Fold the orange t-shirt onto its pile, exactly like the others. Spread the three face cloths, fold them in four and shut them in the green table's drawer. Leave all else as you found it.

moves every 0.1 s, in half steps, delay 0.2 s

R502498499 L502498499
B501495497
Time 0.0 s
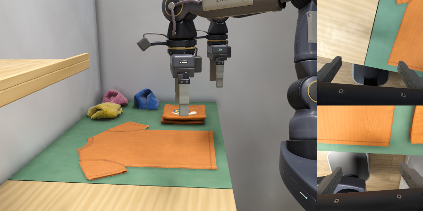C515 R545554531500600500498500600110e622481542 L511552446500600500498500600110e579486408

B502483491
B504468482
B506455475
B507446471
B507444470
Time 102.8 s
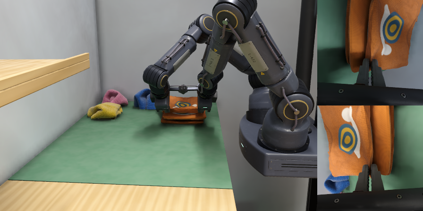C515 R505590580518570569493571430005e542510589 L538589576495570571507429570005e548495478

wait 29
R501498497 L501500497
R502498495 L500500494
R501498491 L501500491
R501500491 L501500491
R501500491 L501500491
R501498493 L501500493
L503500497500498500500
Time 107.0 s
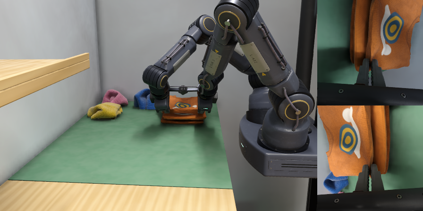C515 R505589577518570569493571430005e542511587 L538589574494570571506429570005e549495475

L502498499498502501506
R503498501 L503498501498502501512
R503498501502500499506 L503496501500500500500
R502496499502500499512 L503496501500500500511
R501496497 L501496497
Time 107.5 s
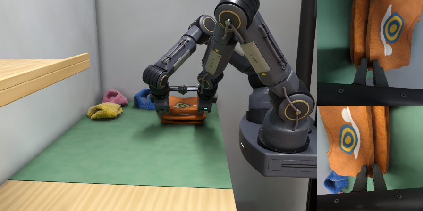C515 R505589577519570569493571430017e542511587 L538589574495571571507430571011e549495476

R502496495498500501503 L500496496500500500503
R501492493 L501494493
R500490489 L501490491
R499488481 L501486487
R500484472500500500504 L499484481500500500504
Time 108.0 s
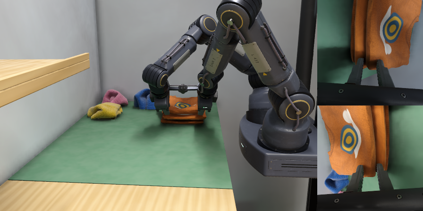C515 R505588576519570569493571430026e542511586 L538588573495571571507430571025e550495474

R498480468 L498480475
R498476468e509500464 L497476471
R498474475e515494464 L498474468
R500472483e514490475 L498474468
R495470498496502502500e509490494 L495472467496502502500e537498463
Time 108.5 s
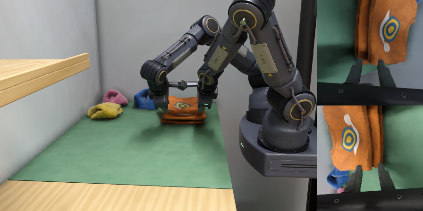C515 R504583568519570569493571430030e543511581 L537583566495570571507430571029e556494466

R488468507491504504503 L494468464490506502503e545492473
R480464515485508506500 L495464461484510502500e553484487
R471460518479512506500 L494460457478512505500e556476499
R464460523475514508500 L493460455474516506500
R460458525471514509503 L490458454470518506500
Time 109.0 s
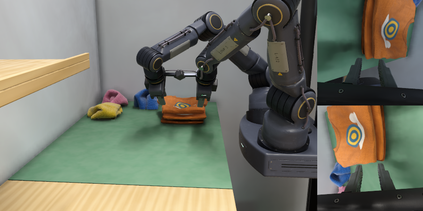C515 R501575568519576562488565425030e546508580 L535575556497576565511436576032e568492458

R460458525470514510500 L491458456469518504500
R459458525470516510500 L491458456468518506500
R460464525473514509500 L492462460470516506500
R466468522475512508500 L492466464472514505500
R471472518477512507500 L492472469477512503500
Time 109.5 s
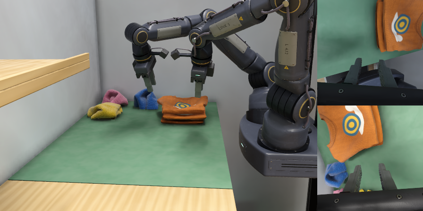C515 R489564574519591537473541413034e545505592 L532564544501591542527459587032e579486462

R478476515483510505500 L495478476482510503500
R487486510490504502500 L498488486488506503500
R495494504496502502500 L501494493
hold
hold
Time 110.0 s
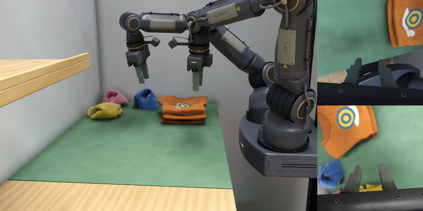C515 R483558578518596521465526410034e544506598 L531558537501596527536475590032e580485464

hold
hold
L503500503500502500500
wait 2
L502500504500500500503
R507500506498496501500 L505502517498496501500
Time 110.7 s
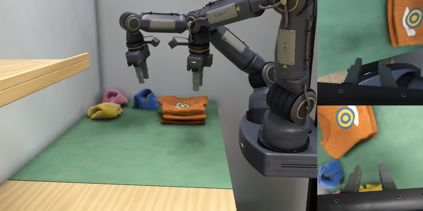C515 R483559578518596521464526411034e544506598 L531559538502596527536475590032e580485464

R510504513496494502503 L509504533496494502500
R512506519494492502500 L514506546496494500500
R515508520494492502500 L514508550494492500500
R515508520493492503500 L514508555494490500500
R515508522493490503500 L515508559494490500500
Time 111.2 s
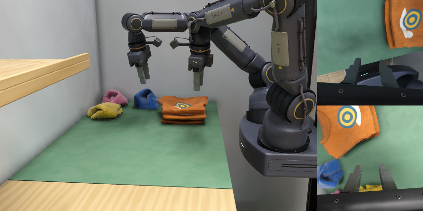C515 R484560580516597520467524409037e546504601 L532560544501597525533477591035e573487465

R517508526493488503500 L516508565494490500503
R517508526493488503500 L515510569494488500500e438514555
R518510527493488505503 L518510570492488501500e441514563
R518512527493488505500 L518512570492490501500
R518510529493490503500 L518512570494490502500
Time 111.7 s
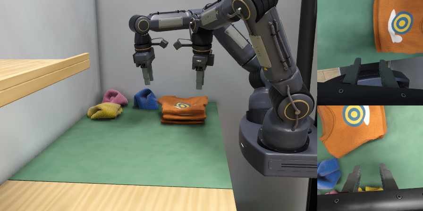C515 R488562586512598515476517405037e552499610 L536562560499598518524483595035e558489475

R518512529491490504500 L517514573494490500500
R517512532493492503500 L517512573494492500500
R517514532493492503500 L516514571492492501500
R517514532493494503500 L514516568494494502500e478520580
R516516534494494502500 L516516565494496502500e483522576
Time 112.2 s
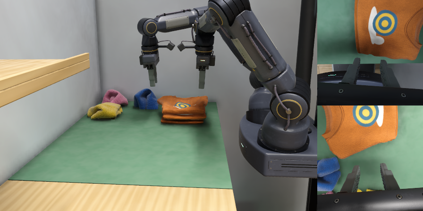C515 R492566594507599509485510402040e559495619 L540566579497599511516490598038e547493496

R514518535496496500500 L515518563496498502500e489522574
R513522538496498500500 L514522561496498502500e493522574
R514528546494500502500 L513528564496498502500e494528576
R515532552494500502500 L513534564496500502500
R515536554496500500500 L513538564496502502500
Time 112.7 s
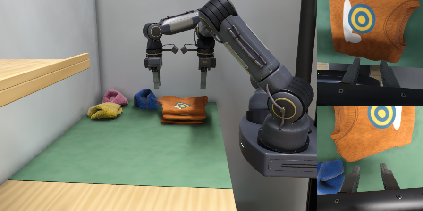C515 R496571604506600504489505401040e564494626 L543571597495600505512496599038e543498517

R513536549497500499500 L511536558496500502500
R511530543498502501500 L509530548
R509522533498500501500 L506522536500500500500
R504510516498500501500 L505512517
R502502504
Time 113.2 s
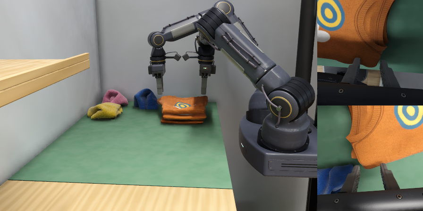C515 R499580618505600500488501401040e568495633 L546580613495600500512500599038e544506536

L501498497
hold
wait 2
R503498497 L503498497
R502498495 L502496495
hold
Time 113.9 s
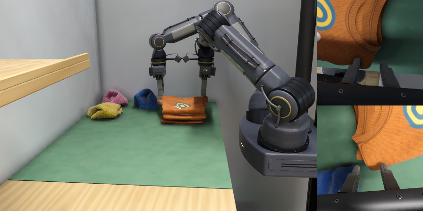C515 R499582620505600499489500401040e568496634 L546582616495600501512500599038e544508538

hold
hold
R502506499 L502508499
R504514500 L502516499
R504520500 L502522499
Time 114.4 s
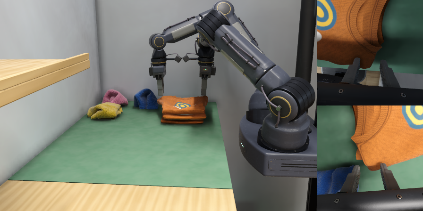C515 R499582620505600499489500401040e568496634 L546582615495600501512500599038e544507538

R504524500 L502524499498500501500
R504526500 L502526499
R505524502 L502524499
R504518500 L501520497e491512504
R504514498 L501514497e490512502
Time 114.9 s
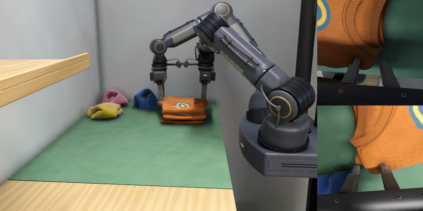C515 R500588620505600499488500401040e567497635 L546589616495600500512501599038e544509540

L502508499
R502502499
hold
hold
R501498497502500499496 L501504497502500499497
R501498497502500499490 L501504497502500499491
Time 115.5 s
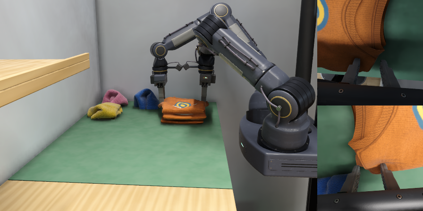C515 R500591621505600499488500401040e566498635 L546591616494600500512501599039e543511541

hold
R501498497501500502490 L501504497502500499487
R500498496501500502490 L501504497
R500498496500500500490 L500502496502500499492
R501498497500500500490
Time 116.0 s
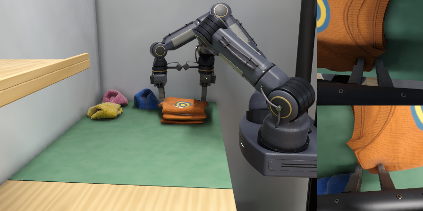C515 R500591620505600500488500401030e566498635 L546591615495600500512501599022e543511540

R501498497500502500490 L500502496502500499494
hold
R502498495500500500495 L502500495500500500495
R502498495500500500495
hold
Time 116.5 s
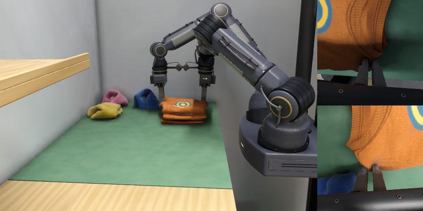C515 R500591620505600500488500401009e566498635 L546591615495600501512500599007e542511539

hold
hold
R502500499500500500490
hold
R501498497 L501502497
hold
